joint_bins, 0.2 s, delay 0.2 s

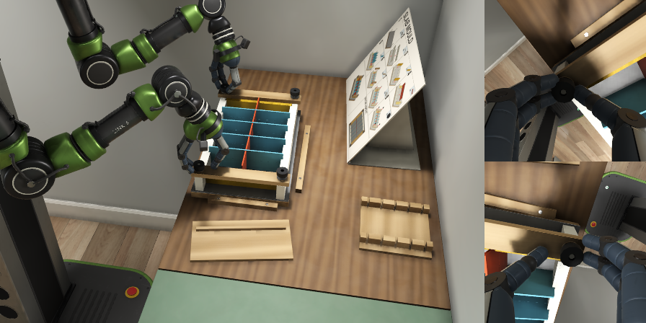R joints -37 5 108 -10 -79 -164, 456 39 958, -7 -2 -100, -94 -33 7, 40, tips 0 -29 146, 12 28 147, -12 27 146. L joints 33 2 112 34 -101 117, 441 393 958, -6 6 -100, 76 -65 -8, 16, tips 0 17 143, 12 -16 145, -12 -16 145. Torso joints 711. Base. Camera 737 -955 1833, -14 75 -64, 98 18 0

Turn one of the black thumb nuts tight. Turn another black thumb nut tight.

128 128 128 128 128 128 79 128 128 128 128 128 128 128 129 127 127 128 128 127 128 127 2 128 128 128 128 128 128 128 128 128 128 128 128 128
